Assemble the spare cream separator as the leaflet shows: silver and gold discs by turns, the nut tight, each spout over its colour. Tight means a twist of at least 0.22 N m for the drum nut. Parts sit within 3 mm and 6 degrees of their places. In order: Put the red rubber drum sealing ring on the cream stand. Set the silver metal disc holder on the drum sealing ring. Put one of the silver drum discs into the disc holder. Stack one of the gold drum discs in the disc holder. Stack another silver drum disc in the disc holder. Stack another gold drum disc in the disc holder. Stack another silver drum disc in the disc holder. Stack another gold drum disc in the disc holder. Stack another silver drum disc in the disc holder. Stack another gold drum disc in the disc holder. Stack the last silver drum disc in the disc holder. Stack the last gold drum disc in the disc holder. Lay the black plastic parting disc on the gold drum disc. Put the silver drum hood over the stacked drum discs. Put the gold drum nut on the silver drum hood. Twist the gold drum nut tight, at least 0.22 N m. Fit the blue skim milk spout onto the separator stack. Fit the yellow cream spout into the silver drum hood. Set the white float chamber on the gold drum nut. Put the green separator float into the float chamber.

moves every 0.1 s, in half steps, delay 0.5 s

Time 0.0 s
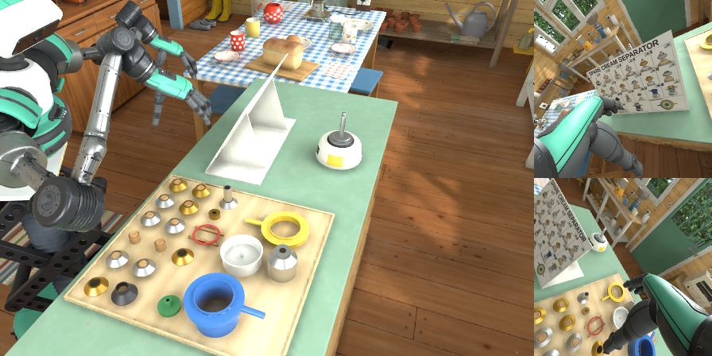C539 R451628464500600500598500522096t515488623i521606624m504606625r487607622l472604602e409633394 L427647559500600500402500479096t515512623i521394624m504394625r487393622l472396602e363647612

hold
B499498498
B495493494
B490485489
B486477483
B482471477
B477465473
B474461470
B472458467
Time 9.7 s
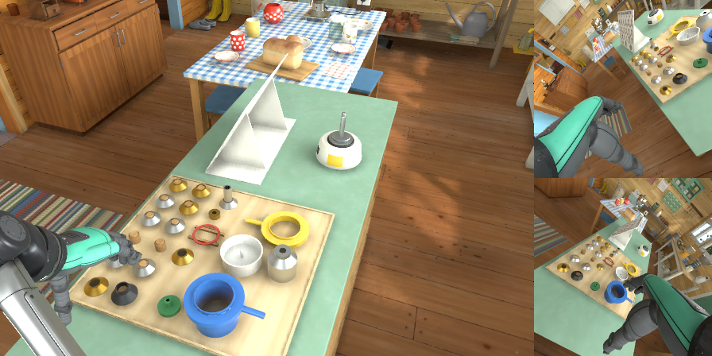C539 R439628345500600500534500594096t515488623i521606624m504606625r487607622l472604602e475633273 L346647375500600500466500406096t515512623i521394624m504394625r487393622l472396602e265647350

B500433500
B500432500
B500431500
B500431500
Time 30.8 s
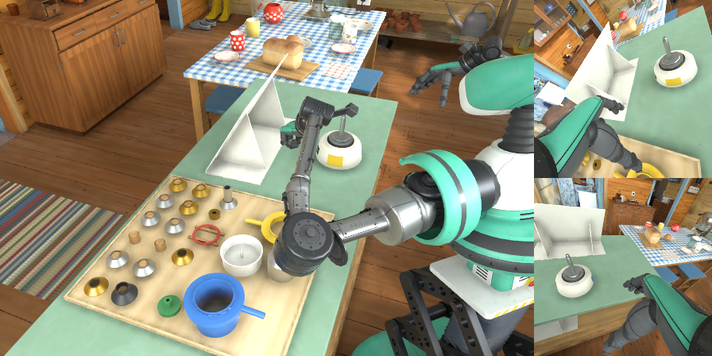C539 R625663551464589473444503583096t515488623i521606624m504606625r487607622l472604602e725660511 L521668481500600500532500405096t515508624i524398626m506398626r490460566l479461559e517643378

R452540527487490523500 L404538448500502500500e511506487
R469534518493494514500 L404536448e504510496
R487528509497498508500 L404536448500502500500e498508502
R496514502 L404536448e493506509
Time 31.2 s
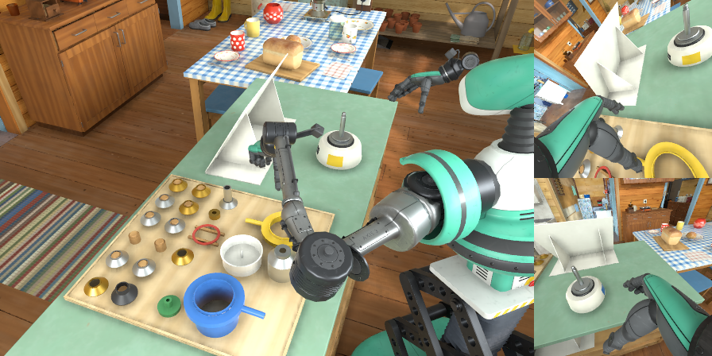C539 R612672558451576458435501576096t515488623i521606624m504606625r487607622l472604602e716669514 L501676470500600500531500405096t515508624i524398626m506398625r490460566l479461559e524644367

L406536448498502502500
L409534452
L417534457500502502500
L444534470
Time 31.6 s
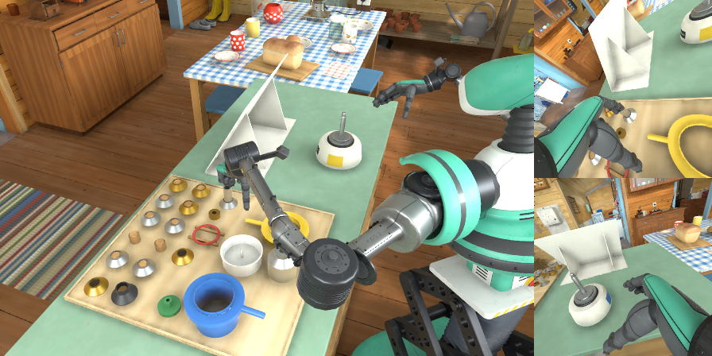C539 R603680563445566449430497572096t515488623i521606624m504606625r487607622l472604602e705676515 L481684460501600501529500404096t515508624i524398626m506398626r490460566l479461559e527645364

L471530484
R502500498 L490518495
L498506498
hold
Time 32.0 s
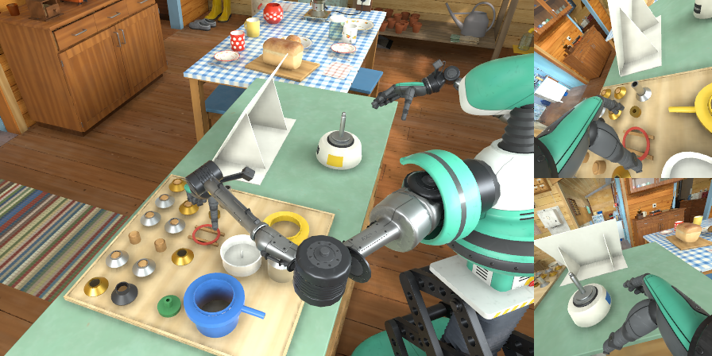C539 R603681563444565449431497572096t515488623i521606624m504606625r487607622l472604602e705677514 L462691450500600500528500404096t515508624i523398626m506398625r490460566l479461559e525646366

hold
L502502500
L506512504
L512524505500502500500
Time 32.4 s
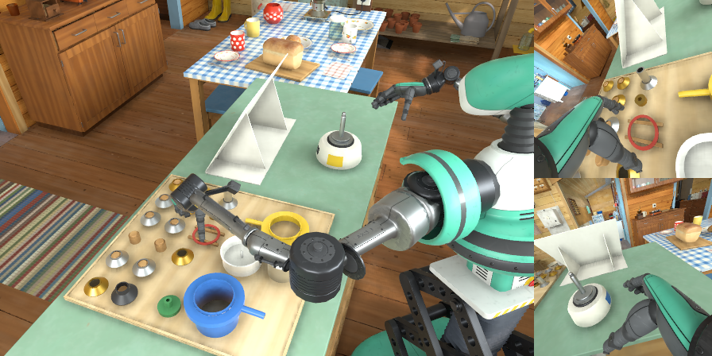C539 R603681563444565449431497572096t515488623i521606624m504606625r487607622l472604602e705677514 L455696447500600500528500404096t515508624i523398626m506398626r490460566l479461559e523647369

L516534507
L518540507500502500500
L512538505
L506532502
L502524500
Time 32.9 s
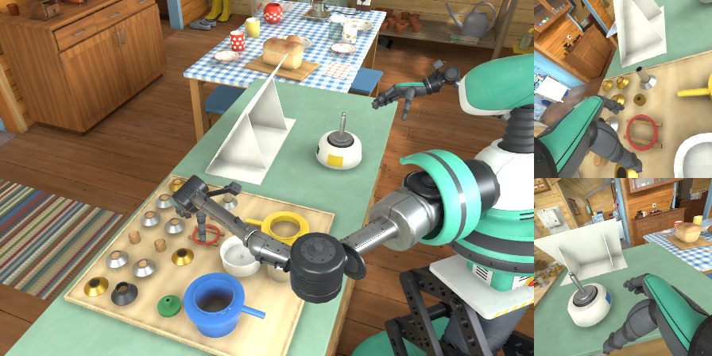C539 R603681563444565449431497572096t515488623i521606624m504606625r487607622l472604602e705677514 L456698447500600500528500404096t515508624i523398626m506398625r490460566l479461559e523647368

L502518500
hold
hold
L500504500m501500500
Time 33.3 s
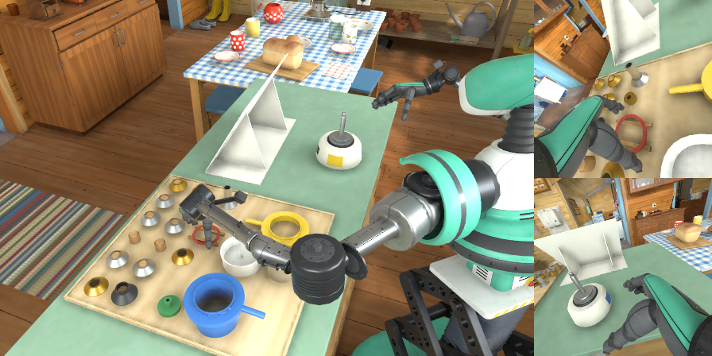C539 R603681563444565449431497572096t515488623i521606624m504606625r487607622l472604602e705677514 L459706449500600500526500404096t515508624i523398626m506398625r490460566l479461559e524647368

hold
hold
L500498500
L500492500
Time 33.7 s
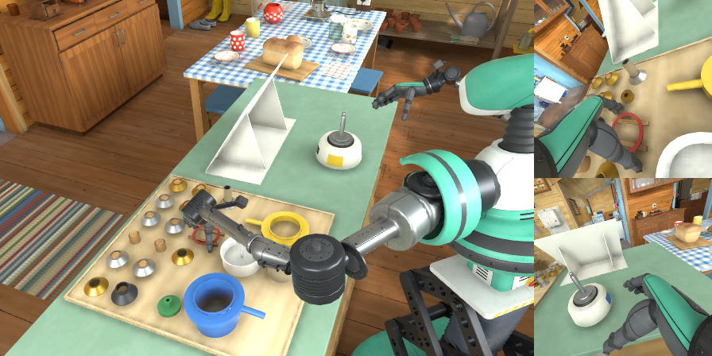C539 R603681563444565449431497572096t515488623i521606624m504606625r487607622l472604602e705677514 L459708449499600501527501404096t515508624i523398626m506397625r490460566l479461559e523647368

L500492500
hold
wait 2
Lt500497500i500501500m500503500
Lt500495500i500503500m500505500
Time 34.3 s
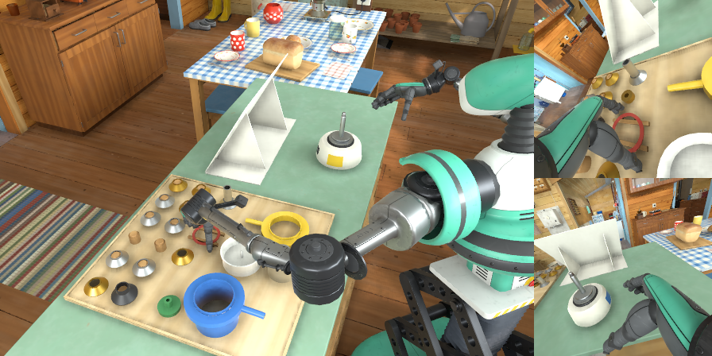C539 R603681563444565449431497572096t515488623i521606624m504606625r487607622l472604602e705677514 L459708449500600501526501404096t515508624i523398626m507397625r490460566l479461559e523647368

Lt500495500i500503500m500505500
Lt500495500i500504500m500505500
Lt500495500i500504500m500505500
Lt500495500i500504500m500505500
Lt500495500i500503500m500505500
Lt500495500i500503500m500505500
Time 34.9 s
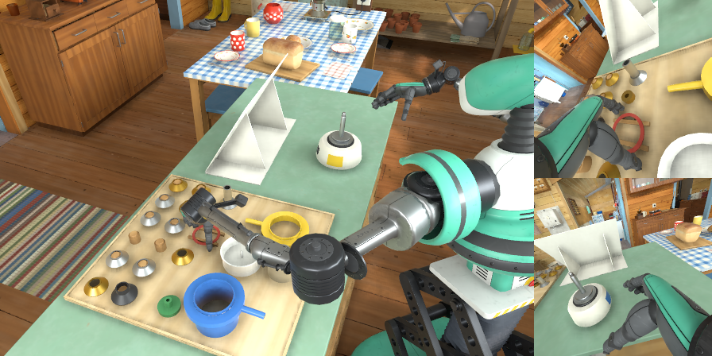C539 R603681563444565449431497572096t515488623i521606624m504606625r487607622l472604602e705677514 L459708449500600500526500404090t515505624i523400626m506400625r490460566l479461559e523647368

Lt500495500i500503500m500505500
Lt499500500i500503500m500501500
L500498500i500503500
L500492500t500501500i500503500
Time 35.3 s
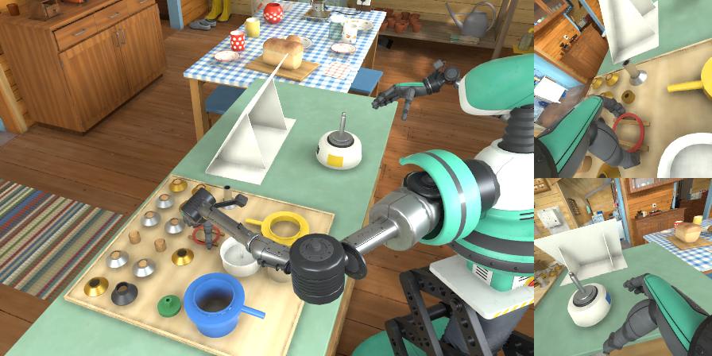C539 R603681563444565449431497572096t515488623i521606624m504606625r487607622l472604602e705677514 L459708449500600500526500404078t515499624i523405626m506406625r490460566l479461559e523647368

L500484500i500503500
L500468500t500499500i500499500e504506496
L500458500t500493500i500501500m500503500r500500499
L500458500t500489500i500502500m500505500r500500497l500500497
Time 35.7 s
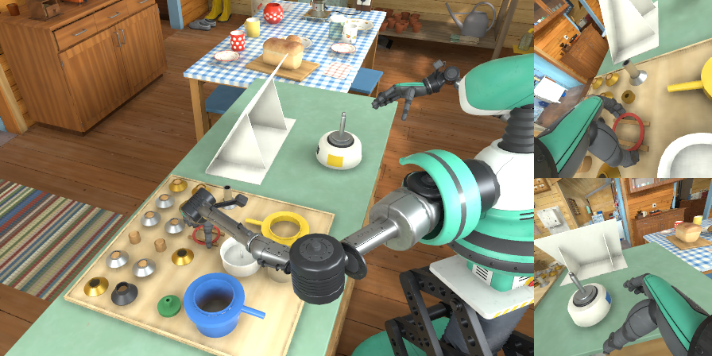C539 R603681563444565449431497572096t515488623i521606624m504606625r487607622l472604602e705677514 L459708449500600500526500404073t515497624i523409626m506409625r490460566l479461559e523647368

L500468498t500491500i500504500
L502482498t500491500i500505500m500506500r500500497
L500492500i500505500r500500497l501499498
Lt500491500r500500497l501499498
